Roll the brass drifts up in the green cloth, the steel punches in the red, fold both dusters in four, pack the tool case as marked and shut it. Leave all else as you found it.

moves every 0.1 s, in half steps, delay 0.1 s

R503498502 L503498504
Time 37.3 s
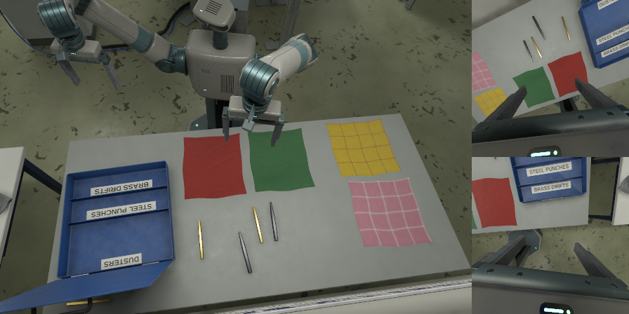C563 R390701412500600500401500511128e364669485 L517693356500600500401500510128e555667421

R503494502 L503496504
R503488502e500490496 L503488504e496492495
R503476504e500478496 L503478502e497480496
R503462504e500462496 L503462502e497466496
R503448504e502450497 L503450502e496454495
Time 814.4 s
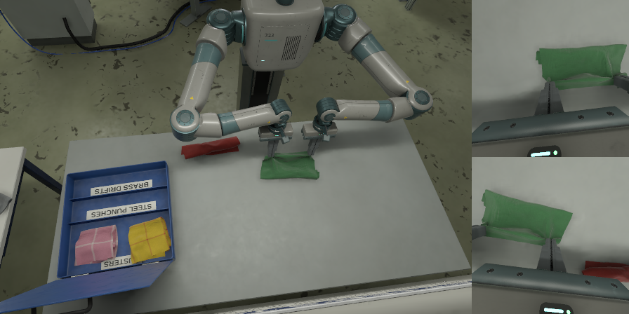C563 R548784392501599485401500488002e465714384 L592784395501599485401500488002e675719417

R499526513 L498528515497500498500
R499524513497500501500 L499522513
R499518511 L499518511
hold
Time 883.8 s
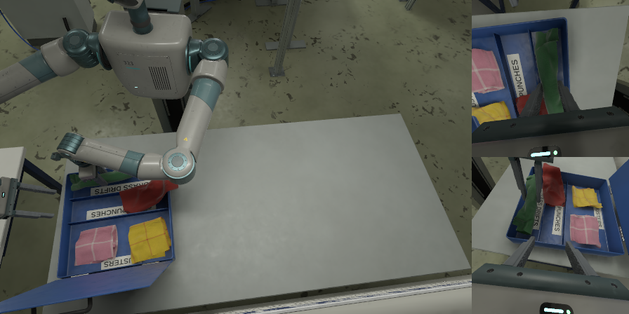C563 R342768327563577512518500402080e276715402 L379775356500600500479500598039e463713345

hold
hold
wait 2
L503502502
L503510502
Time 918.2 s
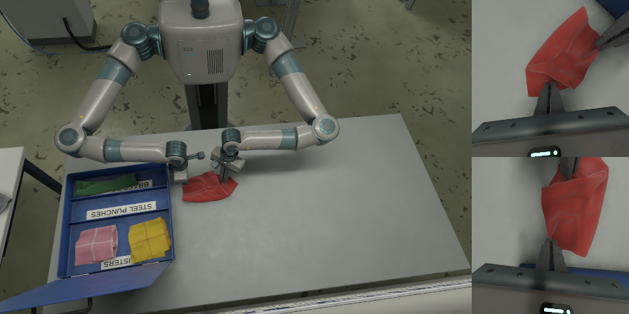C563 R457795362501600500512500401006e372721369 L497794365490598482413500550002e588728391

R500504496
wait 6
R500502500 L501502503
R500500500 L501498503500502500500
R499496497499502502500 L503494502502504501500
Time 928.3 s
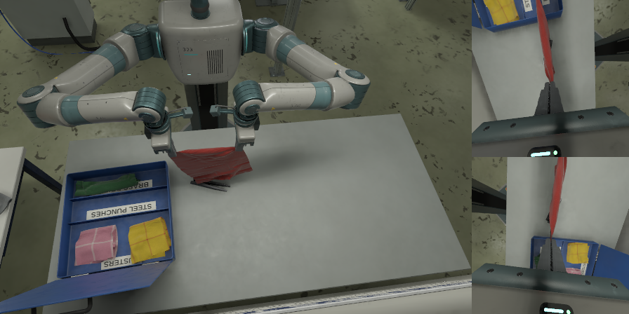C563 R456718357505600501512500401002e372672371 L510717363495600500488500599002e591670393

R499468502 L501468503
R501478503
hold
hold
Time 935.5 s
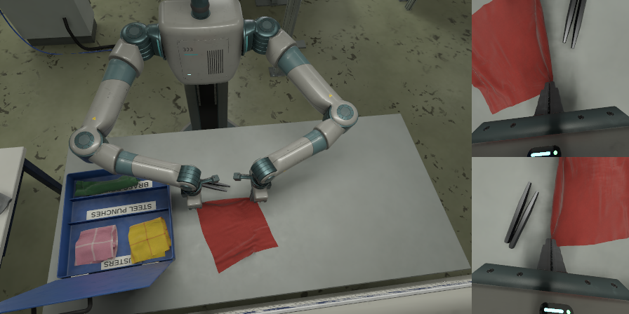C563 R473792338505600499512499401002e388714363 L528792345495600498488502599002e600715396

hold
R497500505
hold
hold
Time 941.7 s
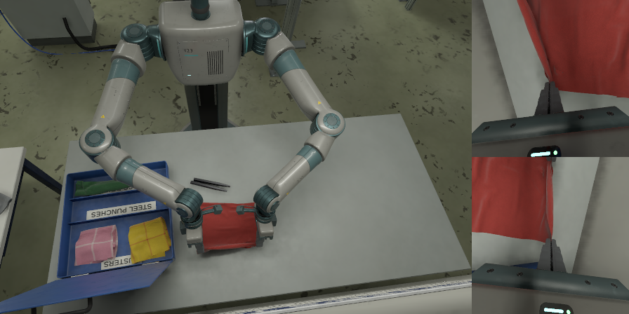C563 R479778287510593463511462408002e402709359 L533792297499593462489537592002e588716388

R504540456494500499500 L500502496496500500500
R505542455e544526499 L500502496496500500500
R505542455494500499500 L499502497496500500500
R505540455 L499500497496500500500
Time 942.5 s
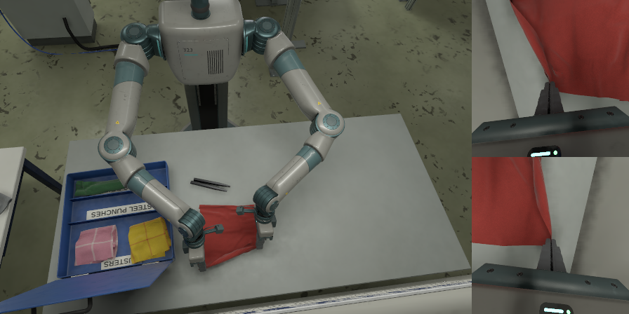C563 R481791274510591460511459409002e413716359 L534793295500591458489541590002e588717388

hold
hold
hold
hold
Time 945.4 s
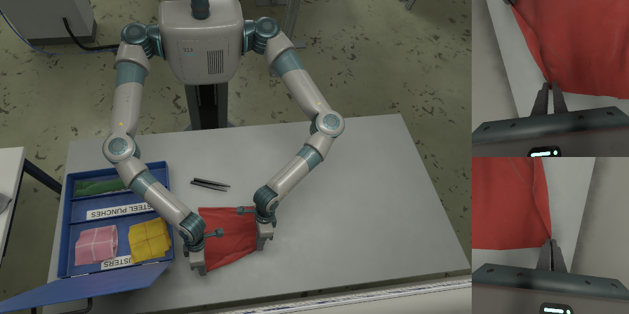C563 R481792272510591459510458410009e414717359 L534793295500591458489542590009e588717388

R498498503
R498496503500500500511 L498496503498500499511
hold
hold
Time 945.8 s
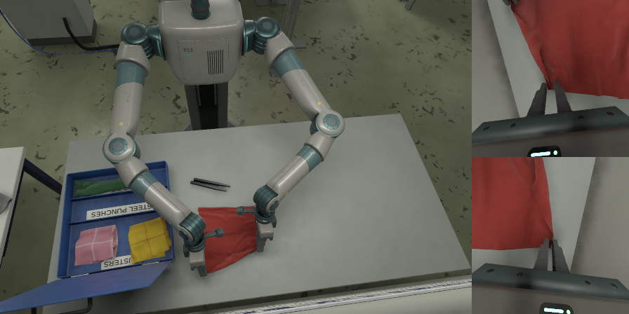C563 R481792272510591459510458410020e414717359 L534793295500591458489542590020e588717388

hold
hold
hold
R498496499 L500498500
R500494496 L500494496
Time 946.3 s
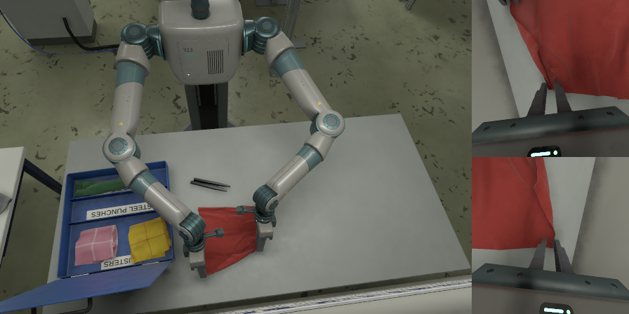C563 R481792272510591459510458410020e414717359 L534793295500590457490542590020e588717388

R499484493500500500505 L502484492500498500505
R500472496 L503472490502498501500
R499456506503500499503 L505458496504498500500
R496442519506500501500 L505446503507500499500
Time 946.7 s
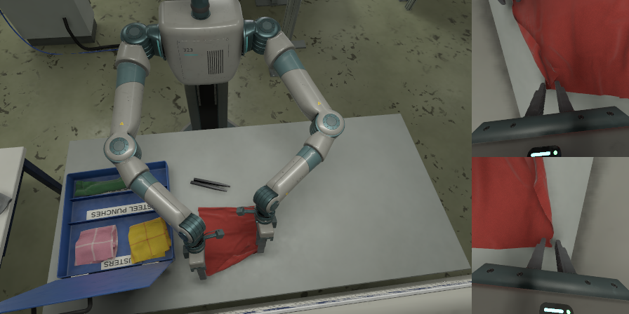C563 R481790270510591459510458410028e415715359 L534791294500591458489542590025e588716388

R494434531509500500500 L508440514509500500504
R495430538511500501500 L509440521511500501500
R496438557513502501506e481464496 L511446529512500502500
R499450580515506502500e473464499 L511454538517502503500
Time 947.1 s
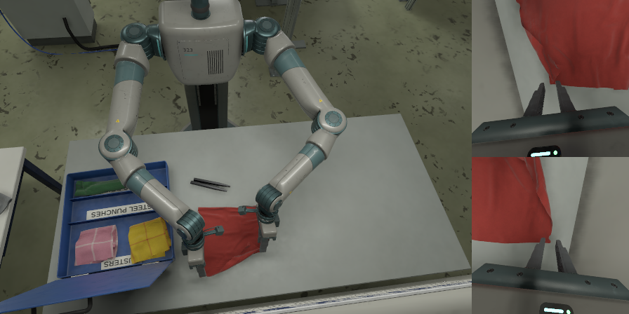C563 R481781274510592463510462408034e412710359 L535782295500593462488538592029e589711388

R498466602517510503503 L512468548519502504500
R499482621517512503500 L513476555519504504500
R501490629517512503504 L514484561519502504500e519486511
R501498633517514503500 L515490563519504504500e519490511
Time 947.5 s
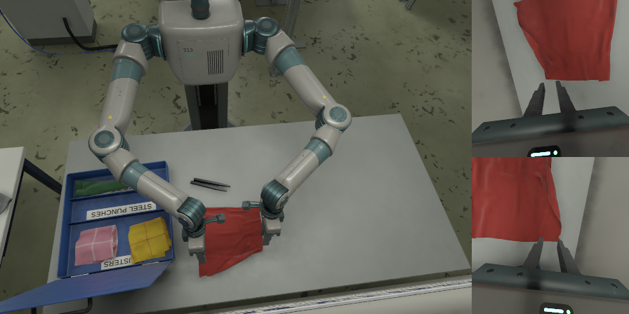C563 R481776289507595470506469405041e405706359 L537778302498596471489529595029e592708389

R500500635519514504503 L514494565519502504500e522492514
R500502635519514504500 L514494565519504504500e522492514
R500500635519514504504 L514494565519502504500e520496513
R500500635517514503500 L514492565519504504500
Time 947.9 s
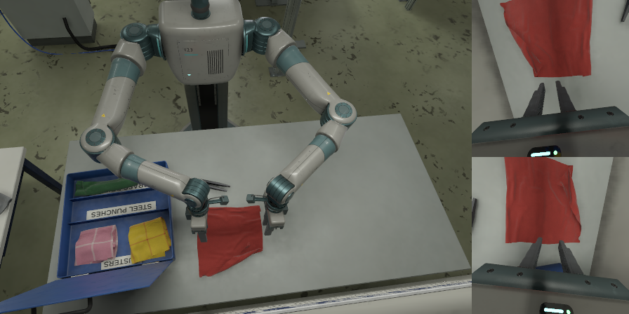C563 R481776309504597477500477403048e400705359 L540777311496598480490520598029e597706392

R502500636517514503503 L514492565519504504500
R502500636517514503500e495504502 L514492565519504504500
R502502636519516504504e497504501 L514494565519502504500
R502502636519516504500e500502500 L512496564519502504500
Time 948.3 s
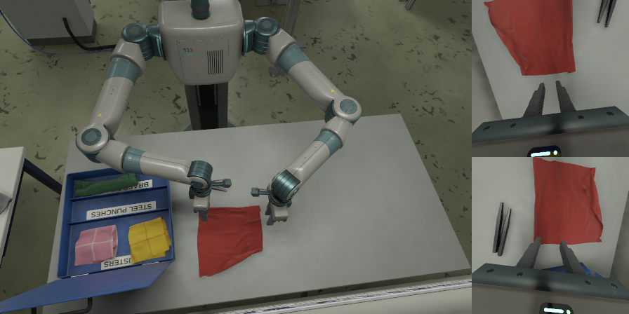C563 R482776329502599485493485401055e398705360 L542776321493599489492510599029e601705395

R501512629517516503500 L511500563517502503500
R500524615515514502500 L506504558514502503500
R499538600514512499500 L502512554
R499550589513512498500 L499520550504502500500
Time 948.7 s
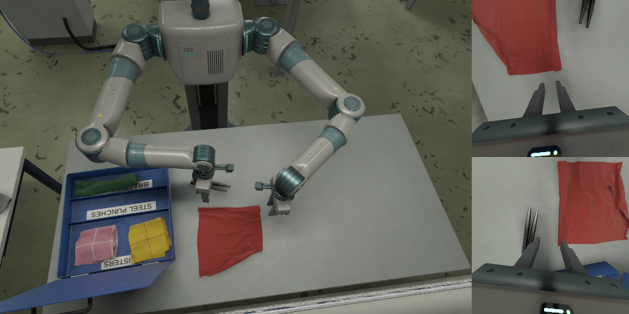C563 R482778347500600493485493401055e398708360 L544776330492600498493502600029e604706398

R498552572510510499500 L494522543
R499546559509508500500 L496518537
R500534541507506499500 L494514527
hold
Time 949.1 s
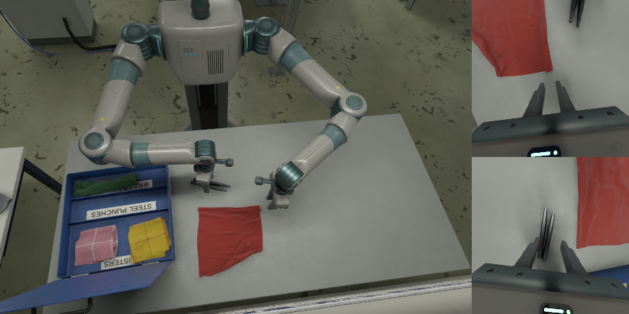C563 R482785358500600498480498402055e398714360 L544780336492600499493501600029e607708400

R498508512 L498502508
hold
hold
hold
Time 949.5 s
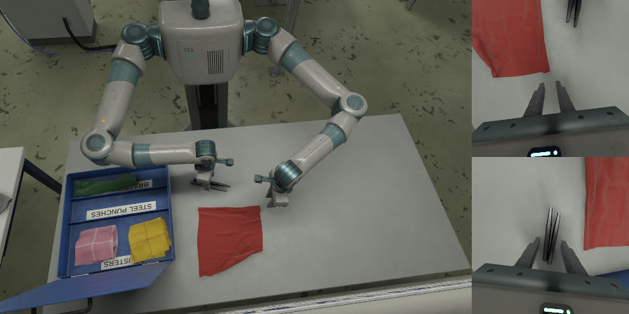C563 R482787360500600500479500402055e397715361 L544780337492600499493501600029e607709401

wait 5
R497508501
R497518501500500500497
R496528503
R496532503
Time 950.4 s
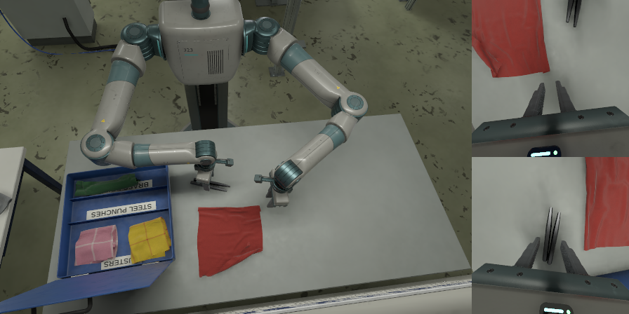C563 R482789360500600500479500402052e397716361 L544780337492600499493501600029e607709401

R497532501
R497530501
R499522502
hold
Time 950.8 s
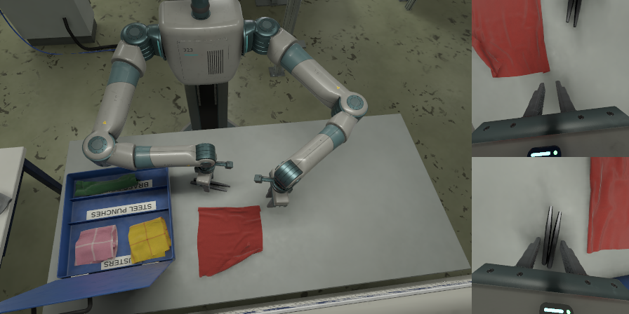C563 R482794360500600500479500402052e397719361 L544780337492600499493501600029e607709401

hold
R499500502500500500493
hold
hold
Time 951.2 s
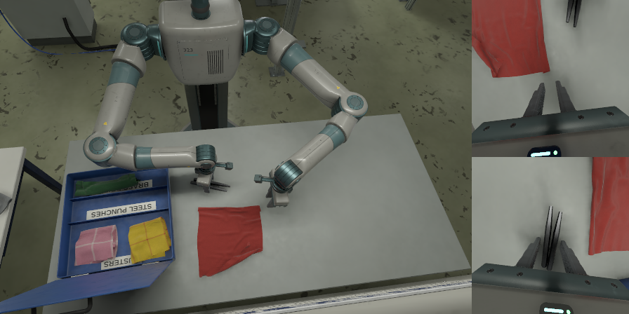C563 R482795360500600500479500402045e397720361 L544780337492600499493501600029e607709401

hold
R497498501500500500493
hold
R496498503500500500493
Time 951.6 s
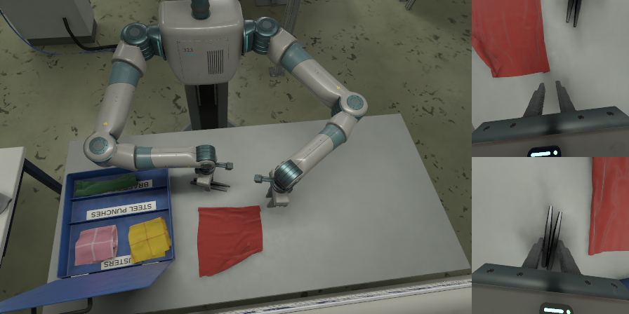C563 R482795360500600500479500402038e397720361 L544780337492600499493501600029e607709401

R498498503
R499498502497500501495
hold
R499498502
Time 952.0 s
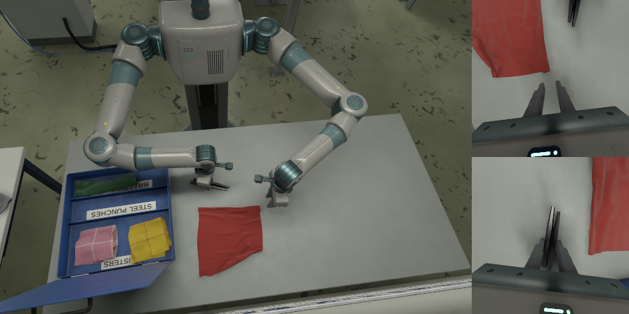C563 R482795360500600499479499402030e398720361 L544780337492600499493501600029e607709401

R499498502500500500500
hold
R499498502500500500506
hold
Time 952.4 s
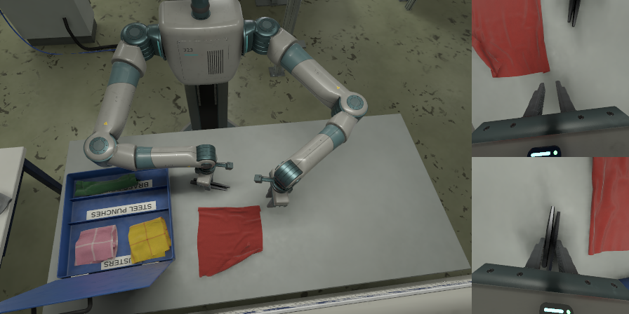C563 R482795360500600500479500402030e398720361 L544780337492600499493501600029e607709401

hold
R499498502500500500500
hold
R499498502500500500504
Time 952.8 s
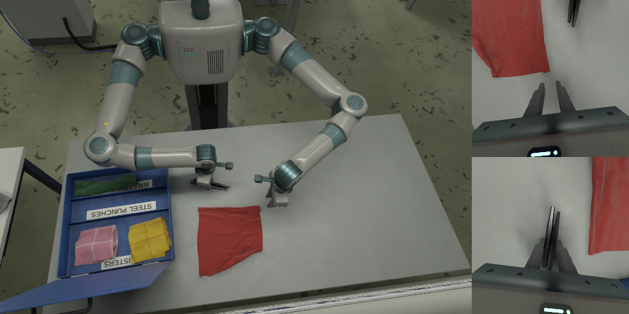C563 R482795360500600500479499402030e398720361 L544780337492600499493501600029e607709401

hold
hold
hold
hold
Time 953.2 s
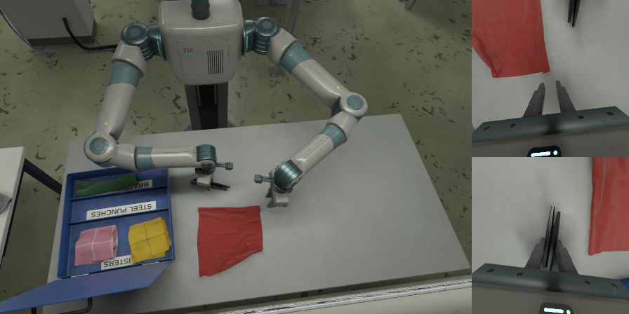C563 R482795360500600499479499402029e398720361 L544780337492600499493501600029e607709401

hold
hold
hold
hold
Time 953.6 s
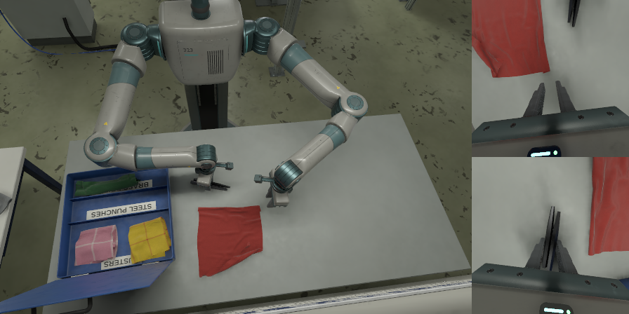C563 R482795360500600499479499402029e398720361 L544780337492600499493501600029e607709401

hold
hold
hold
hold
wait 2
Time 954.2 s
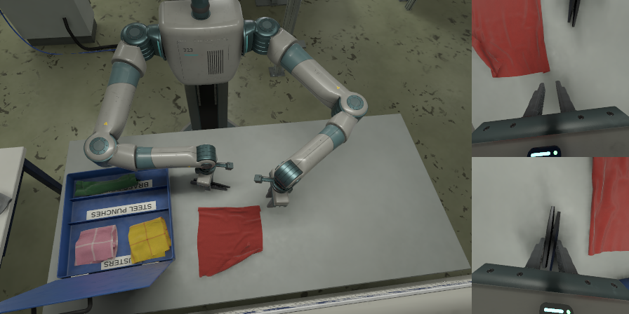C563 R482795360500600499479499402029e398720361 L544780337492600499493501600029e607709401

hold
hold
hold
hold
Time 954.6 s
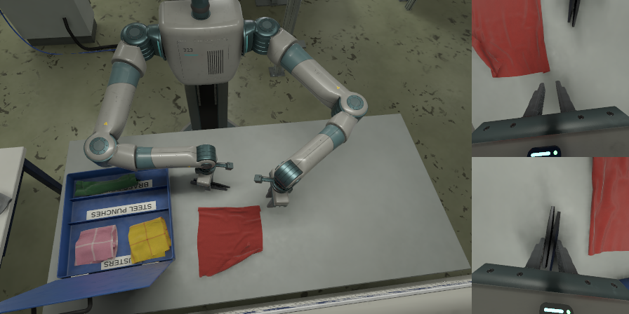C563 R482795360500600499479499402029e398720361 L544780337492600499493501600029e607709401

hold
hold
hold
R496496503500500500504
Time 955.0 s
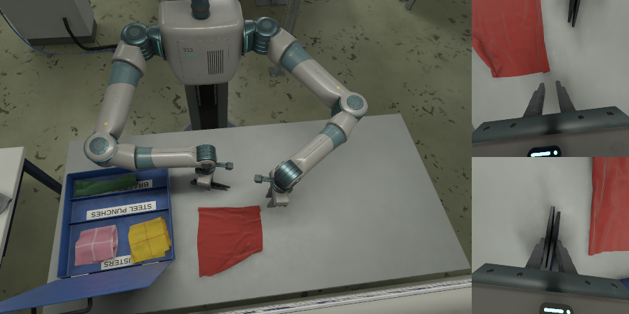C563 R482795360500600499479499402029e398720361 L544780337492600499493501600029e607709401

hold
R496496503500500500504
hold
R499496502
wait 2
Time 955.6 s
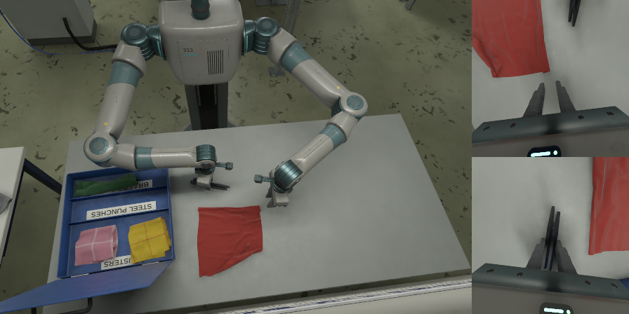C563 R482795360500600500479500402027e398720361 L544780337492600499493501600029e607709401

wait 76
R499492502
R500488500
R501480498
R503474495
R509472484500498500500
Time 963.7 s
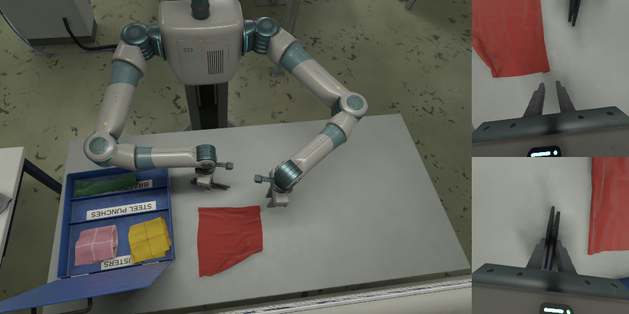C563 R482794359500600500479500402027e398719361 L544780337492600499493501600029e607709401

R514474471500496500500
R523480455500492500500
R530488441498488499500
R536492431498486499500e545488493
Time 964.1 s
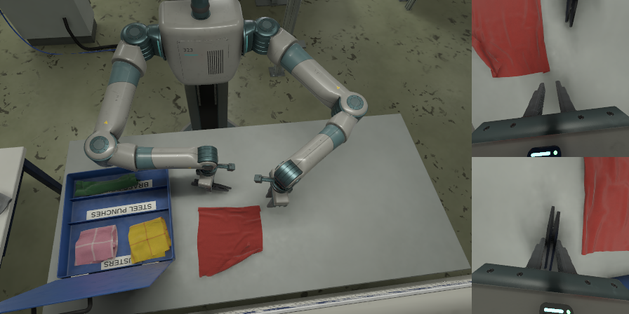C563 R484791355499600500481500402027e401717360 L544780337492600499493501600029e607709401

R539494426498484499500e550488493
R540494424498484499500e554488494
R539496426498484499500
R539496426498484499500
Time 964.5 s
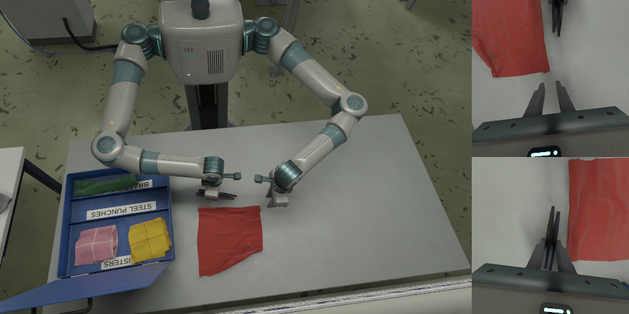C563 R491791343500600500489500401027e409715359 L544780337492600499493501600029e607709401

R538494423498486499500
R538494423498486499500
R537494425498486499500
R536496428498484499500
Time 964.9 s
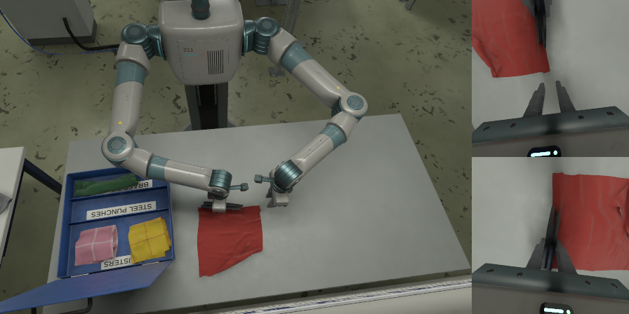C563 R497791332500600500497500400027e418715359 L544780337492600499493501600029e607709401

R534498434498486499500
R527502448498490499500
R517506461497494501500
R510510474
